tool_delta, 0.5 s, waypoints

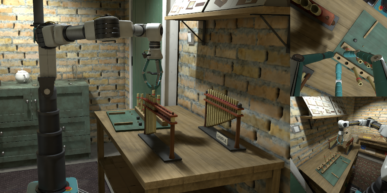R 51 288 1665, 0 100 1, -33 -1 95, 27, tips 0 -20 200, 18 10 200, -17 10 200. Base. Camera 1333, 0 20 98, 100 -1 0

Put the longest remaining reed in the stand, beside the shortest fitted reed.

R425708540500500500501i500500500m500500500 B500500500
